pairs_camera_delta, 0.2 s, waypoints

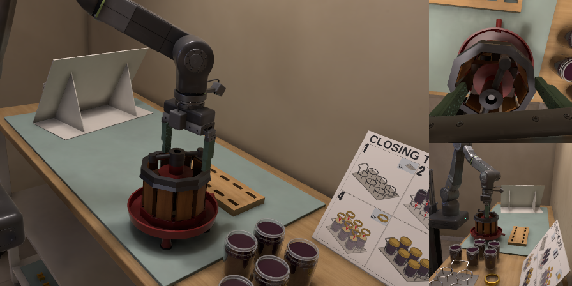R -65 28 902, -10 91 41, 78 32 -54, 110. Base. Camera 600, 10 -91 -40

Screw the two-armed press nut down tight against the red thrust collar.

position x=-20 y=-1 z=-3 rotation rx=+0.1 ry=+0.0 rz=+0.2 | base forward=+0 left=+0 turn_left=+0.0
